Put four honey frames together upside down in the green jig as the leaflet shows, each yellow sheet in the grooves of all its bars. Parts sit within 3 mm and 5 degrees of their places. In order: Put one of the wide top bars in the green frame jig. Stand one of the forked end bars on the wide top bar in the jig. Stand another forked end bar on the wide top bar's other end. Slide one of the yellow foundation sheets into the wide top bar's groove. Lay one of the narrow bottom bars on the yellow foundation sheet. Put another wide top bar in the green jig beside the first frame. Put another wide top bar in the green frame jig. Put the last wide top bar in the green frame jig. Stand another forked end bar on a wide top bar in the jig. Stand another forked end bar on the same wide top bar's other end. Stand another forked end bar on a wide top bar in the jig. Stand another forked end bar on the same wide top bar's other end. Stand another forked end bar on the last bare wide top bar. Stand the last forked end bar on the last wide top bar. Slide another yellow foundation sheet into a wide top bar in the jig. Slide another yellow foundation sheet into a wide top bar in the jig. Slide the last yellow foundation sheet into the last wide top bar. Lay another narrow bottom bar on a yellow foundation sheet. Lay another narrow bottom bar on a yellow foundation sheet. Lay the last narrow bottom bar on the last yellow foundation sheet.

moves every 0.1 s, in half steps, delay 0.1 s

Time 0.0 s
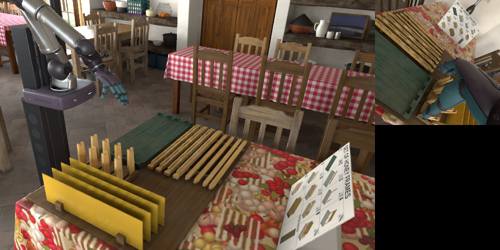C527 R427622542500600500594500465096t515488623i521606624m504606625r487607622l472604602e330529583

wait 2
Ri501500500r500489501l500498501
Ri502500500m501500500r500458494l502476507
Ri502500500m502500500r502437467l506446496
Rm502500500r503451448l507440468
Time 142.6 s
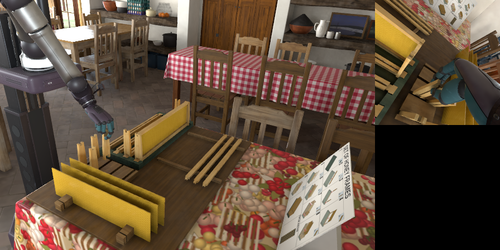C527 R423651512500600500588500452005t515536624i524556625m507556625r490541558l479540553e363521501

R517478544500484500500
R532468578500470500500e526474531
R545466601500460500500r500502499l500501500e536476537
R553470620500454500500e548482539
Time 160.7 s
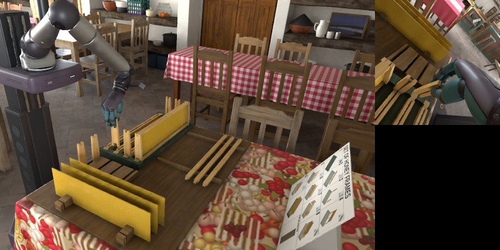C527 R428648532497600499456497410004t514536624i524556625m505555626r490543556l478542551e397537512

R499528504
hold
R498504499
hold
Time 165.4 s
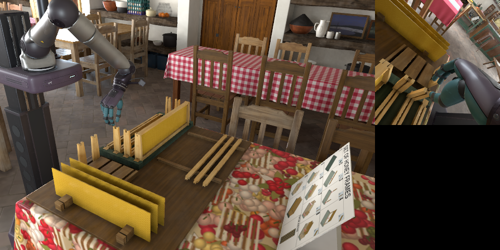C527 R427643532497600499459498409024t515527625i524567626m506567626r490540564l478540558e394532512

R471494478500450500500
R473496479500450500500l501499501
R473498479500450500500
R473498479501450498500
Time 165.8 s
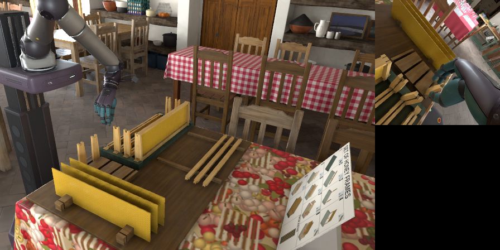C527 R423642528498600498486498401024t515527625i524567626m507567626r490540566l478539559e387526511

R473498481503450499500e451476484
R473498481503450499500
R473500481503452499500
R473500481501452498500
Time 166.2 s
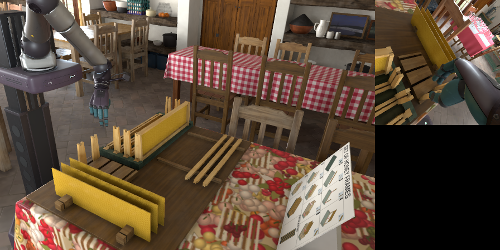C527 R419642524499600499517499402024t515527625i524567626m507567626r490540566l479539560e377521508

R474502483500452500500
R475502486500450500500
R477504488500450500500e444488484
R478506491503450499500e443492481
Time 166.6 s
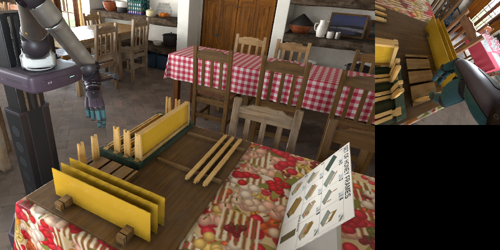C527 R415642522499600499540499408024t515527625i524567626m507567626r490540566l479539560e371518507

R479506493503450499500e442496479
R479508493503450499500e443496481
R478508495500450500500e443500481
R480510496500450500500
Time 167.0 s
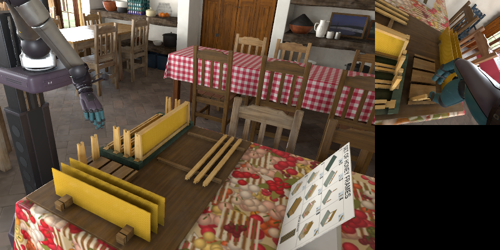C527 R412643520500600500567500426024t515527625i524567626m507567626r490540566l479539560e360517503

R480510496500452500500
R482514496501456498500
R486528498503466499500
R490538499
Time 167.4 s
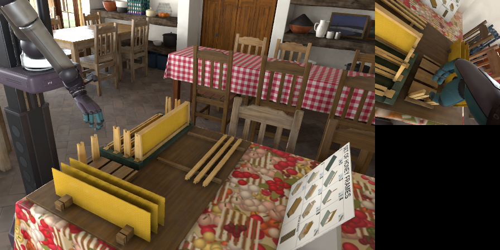C527 R409645520500600500583500444024t515527625i524567626m507567626r490540566l479539560e354517501

R496534501500490500500
hold
hold
hold
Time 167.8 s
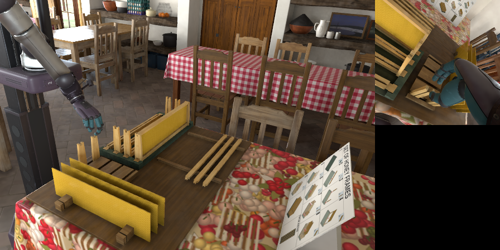C527 R409650519500600500587500452024t515527625i524567626m507567626r490540566l479539560e352523496

hold
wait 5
R499514502i500499500m500499500
R499528502t500503499m500498499
R499542502t500501500i500498500e507556465
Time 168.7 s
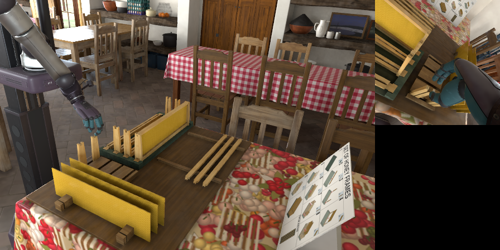C527 R409651519500600500587500452024t515527625i524566626m507567626r490540566l479539560e352524496

R499546502500498500500t500502500
R497548501t501505499i500497499m500498500r500500499l500500499
R497544501t500505500i500495500m500496501r501500500l500501500
R497532501t500504500i500495500m500496500r500500501
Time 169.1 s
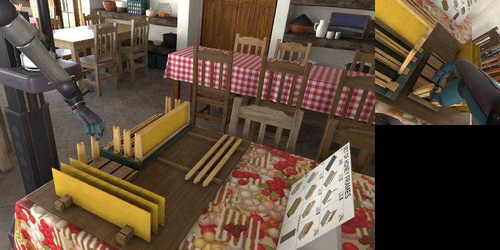C527 R409658519500600500588500452019t515530624i524564625m507565625r490540566l479539560e354533491

R499518502t500503500i500496500m500495500r500500501
R497508501t500504500i500494500m500495500
R497504501t500504500m500495500l500499500
Rt500499500i500498500m500495500
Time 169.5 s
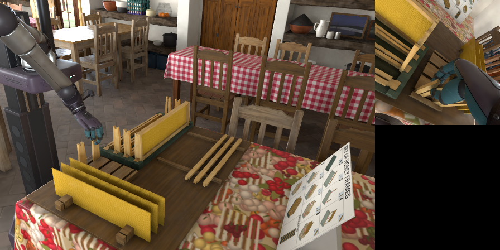C527 R409662520500600500588500452008t515535625i524558626m507558626r490540566l479540560e355538488

R499496502t500504499i499497499m500498499r500500499
R499486502t501512496i499495498m499497498r500500497l501500498
R499472502t502519493i498493497m499495496l501500497
R497458501t502518493i498492497m499493496r500500497
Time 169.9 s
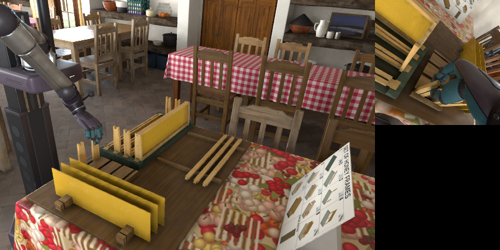C527 R409662520500600500588500452006t515535625i524556626m506557625r490540565l479539559e355538488

R497450501t502517494i498491497r500500497l501500497
R499448502m500492497r500500497
R499456502r500500497l501501498
R499470502r500500497l500500498e486466518
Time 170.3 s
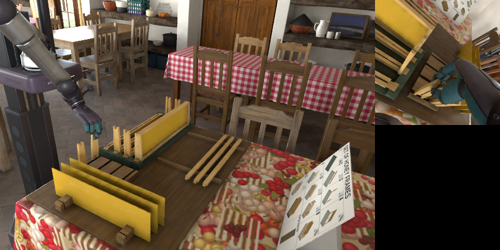C527 R409655520500600500588500452005t515537624i524556626m506557625r490540561l479539556e353529493

Re489486507
R497494501r500501497l500500498
hold
hold
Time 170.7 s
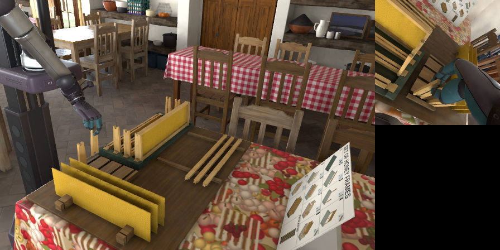C527 R409651520500600500588500452005t515537624i524556626m507557625r491540558l479539553e352525495

Rr499501499l500501499
R503494509500496500500
R515484526500490500500
R530474550501480498500r500502499l500501499
R544470577501468498500
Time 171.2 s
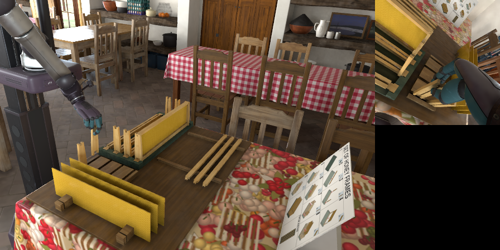C527 R409650521500600500589500454005t515537624i524556626m507557625r490541557l479540552e352524496

R554472599501460498500
R558478613501456498500e576490533
R559486622501454498500e583502529
R559492624501454498500e587510530
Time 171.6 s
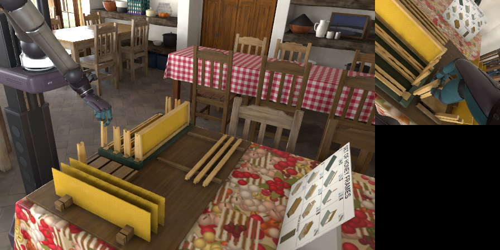C527 R419646537501600500597500475005t515537624i524556626m507557625r490543556l478541551e365520502

R558494626501454498500e591512536
R556496625501456498500e590512542
R556496625501456496500
R556496625501456496500
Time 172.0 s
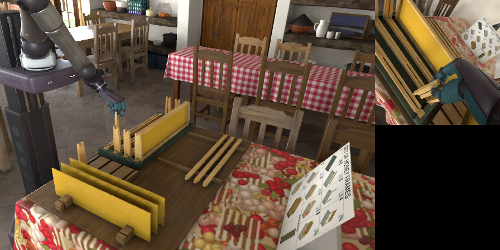C527 R427645555501600501600499497005t515537624i524556626m507557625r490543556l478541551e376522507

R556496625501454496500
R556496625503454499500
R556496625503454499500e571508567
R556496625503456499500e568508570
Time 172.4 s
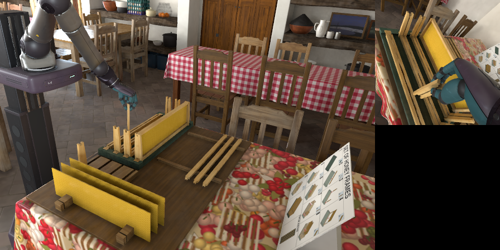C527 R438645577502600502597498525005t515537624i524556626m507557625r490543556l478541551e393523519

R556496625503456499500e563510573
R557496624503456499500
R557494624503454497500
R555494623503454497500
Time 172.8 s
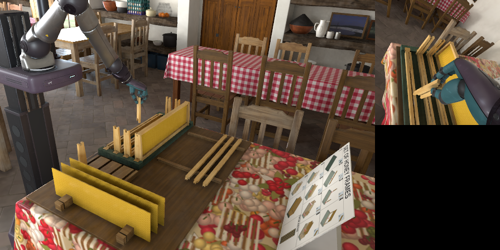C527 R446645595502600503589497546005t515537624i524556626m507557625r490543556l478541551e401524529

R555494623503454497500
R557496624501456498500
R557498624501456498500
R559500624503456499500
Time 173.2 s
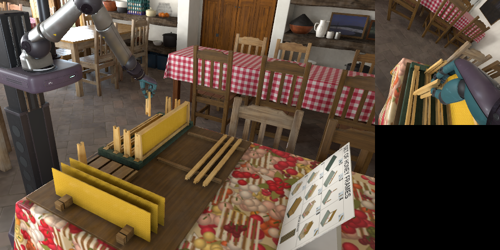C527 R457644618502600504572496569005t515537624i524556626m507557625r490543556l478541551e410525550

R556510613503458499500
R553526595503462499500
R541538568503472499500
R525542540503482499500
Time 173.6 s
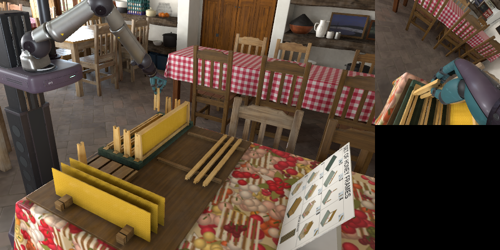C527 R466646634501600505556495583005t515537624i524556626m507557625r490543556l478541551e415530561

R512534516
hold
hold
hold
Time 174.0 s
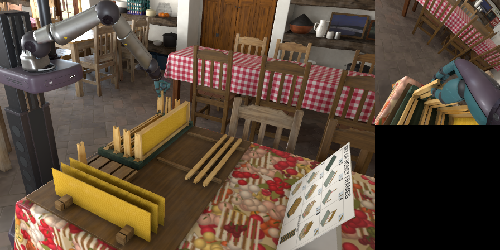C527 R469652639501600506549494587005t515537624i524556626m507557625r490543556l478541551e419538564

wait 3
R496498499
R495498496
hold
hold
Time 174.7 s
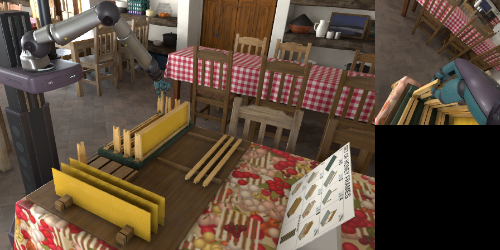C527 R469652639501600506549494587005t515537624i524556626m507557625r490543556l478541551e419538564

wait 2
R497500501
R496504501
R496508501501500498500
R494510498
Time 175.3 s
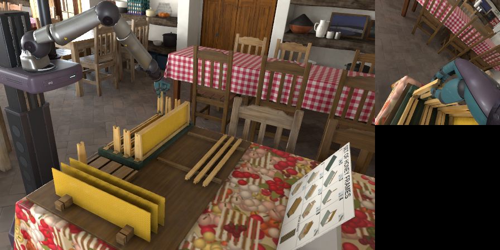C527 R469653639501600506549494587005t515537624i524556626m507557625r490543556l478541551e419538564

R494508494
R492504491
R491500489
R490498486
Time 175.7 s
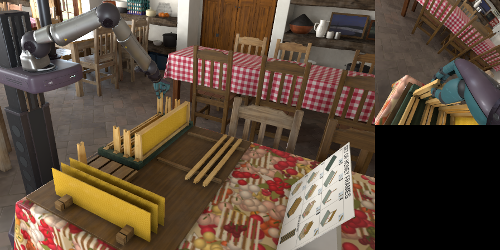C527 R468654638501600507549494587005t515537624i524556626m507557625r490543556l478541551e420540562

R491500489
R494504494
R497510497
R499512502
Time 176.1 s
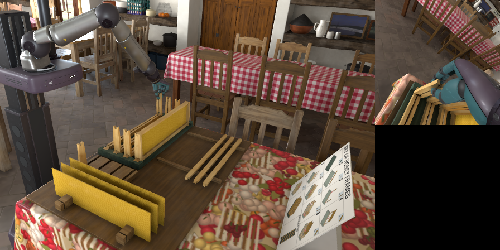C527 R467655637501600507549494587005t515537624i524556626m507557625r490543556l478541551e420540560

R499512502
R501512504
R499510502
R499508502
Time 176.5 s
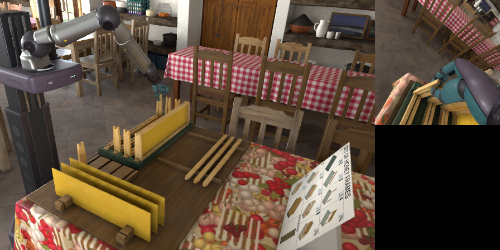C527 R468657637501600507549494587005t515537624i524556626m507557625r490543556l478541551e421542560

R498506499
hold
hold
hold
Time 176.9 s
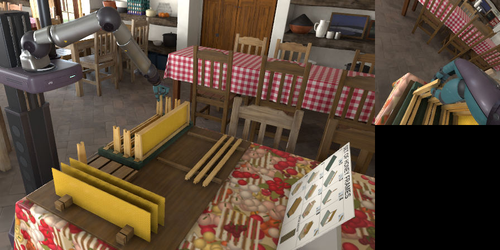C527 R468658638501600507549494587006t515536624i524557626m506557625r490543556l478541551e421543560

R498500499t501509497i499495498m499495498
R496498499t500501500i500499500m500499500
Rt500498500i500502500m500502500
R496492499t500496500i500504500m500504500
R498476499t500492500i500510500m500509500r500499502l500499501
R498454499t500492500i500509500m500508500r500498504l500499503
R496428494t500495500i500505500r500497505l501498506
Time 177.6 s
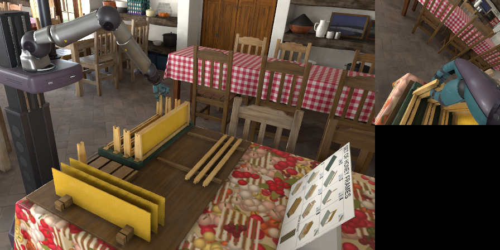C527 R468656638501600507549494587019t515530624i524564626m507564625r490542557l478541551e421542561

R492410487t500499500r500499506
R481402462498504499500e449406494
R468404435497510501500r500501503l500500503
R457422406497518501500r500500502l500500502
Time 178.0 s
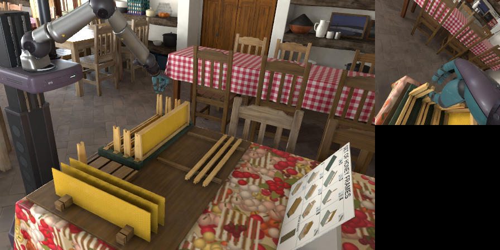C527 R466641633502600506551494586024t515527624i524566626m507567625r490541564l479539558e413526559

R446444388497524501500r500500502
R441470378497530501500l500500501
R436486374497534501500
R436498372499536502500
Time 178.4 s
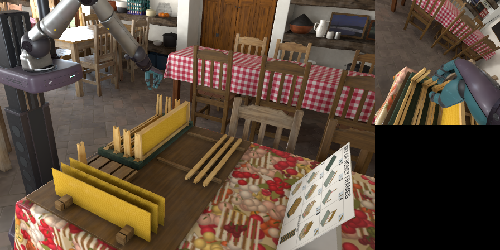C527 R459634617502600505562495579024t515527624i524566626m507567625r490541566l478539559e405518550

R434502372499538502500
R434506372497538501500r500499500
R434506372497538501500
R434506372497538501500e425502402
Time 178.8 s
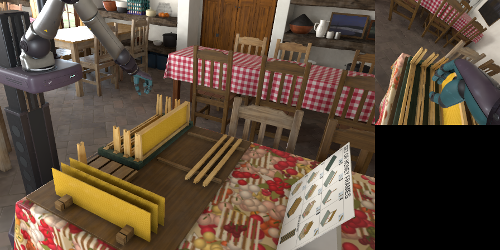C527 R447634593502600503579496562024t515527624i524566626m507567625r490540566l478539560e392515528

R436506372497538501500e416504403
R436506372499538502500e411506412
R436506372499538502500
R436506372499536502500
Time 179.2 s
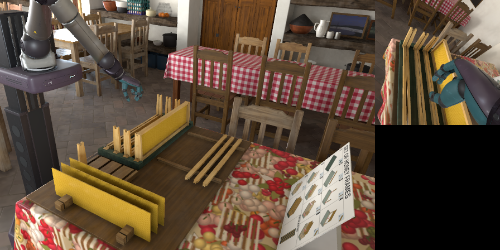C527 R439635575502600502589497546024t515527624i524566626m507567625r490540566l478539559e382516516

R434506372497538501500
R434508372497538501500
R434508372497538501500e388502455
R436508374499540502500e388506462
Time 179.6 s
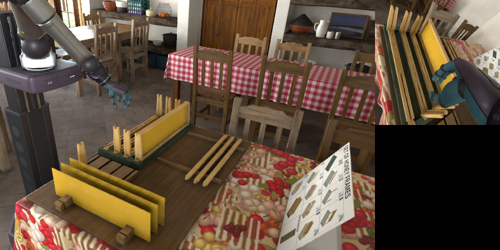C527 R427637552502600501597498523024t515527624i524566626m507567625r490540566l478539559e361516504

R435510376499542502500
R435512376499544502500
R434516380499546502500
R434518386499548502500
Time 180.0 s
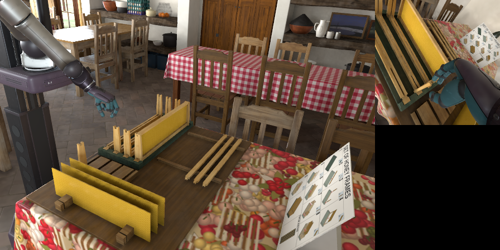C527 R418638534502600501600498503024t515527624i524566626m507567625r490540566l478539559e347517500

R436520393499548502500e419514491
R438520400499550502500e427518491
R440522407499548502500e435520492
R442524412497548501500e444522492
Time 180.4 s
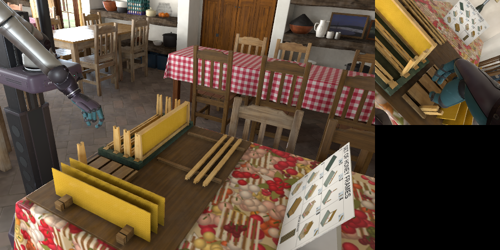C527 R408642516501600501597499476024t515527624i524566626m507567625r490540566l478539559e333519498

R446528419497544501500e455526490
R460538441499534502500e469538479
R476542465499520502500e482546471
R488536486
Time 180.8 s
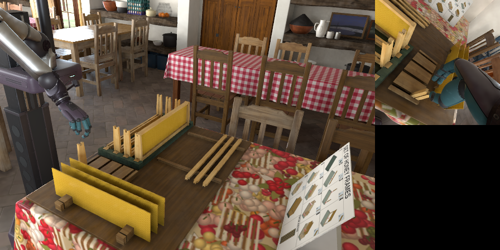C527 R400647504500600500589500454024t515527624i524566626m507567625r490540566l478539559e324524497

hold
hold
hold
hold
hold
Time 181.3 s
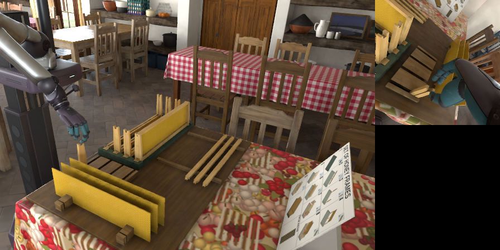C527 R399650503500600500588500452024t515527624i524566626m507567625r490540566l478539559e323529493

hold
R501498503
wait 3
R499514502i500499500m500499500
R499530502t500501500i500498500
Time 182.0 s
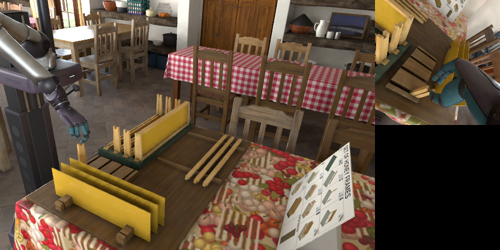C527 R399650503500600500588500452024t515527624i524566626m507567625r490540566l478539559e324529493

R499544502t501505499i499496499m500497499l501500499
R501548503t500501500i500498500m500499500l501500500
R499548502t500504499i500497499m500498499
R499544502t500502500i500496500m500496500
